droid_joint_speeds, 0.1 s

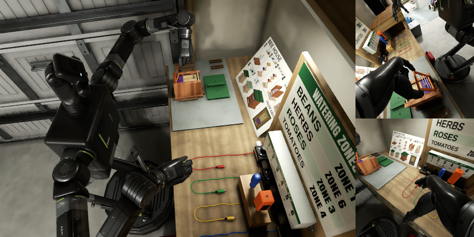R joints 93 71 -61 124 -73 67 -136, 367 -164 257, -19 46 -87, 92 39 0, 96, tips 15 -12 123, 21 106 124, 4 106 125, -13 107 122, -28 104 102. L joints 120 77 -100 87 135 -100 -57, 358 391 223, -21 -3 -98, -15 99 0, 42, tips 15 -7 125, 15 -83 125, 6 -45 63, -10 -43 56, -22 -41 51. Torso joints 285. Base. Camera 486 -492 1015, -12 57 -81, 99 7 -9

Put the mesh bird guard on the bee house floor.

[0.00, 0.00, 0.00, 0.00, 0.00, 0.00, 0.00, 0.00, 0.000, 0.000, 0.000, 0.000, 0.000, 0.000, 0.000, 0.000, 0.000, 0.000, 0.000, 0.000, 0.000, 0.000, 0.000, 0.05, 0.19, 0.07, 0.27, -0.12, 0.13, -0.01, 0.72, 0.000, 0.000, 0.000, 0.000, 0.000, 0.000, 0.000, 0.000, 0.000, 0.000, 0.000, 0.000, 0.000, 0.000, 0.000, 0.000, 0.000, 0.000, 0.00]
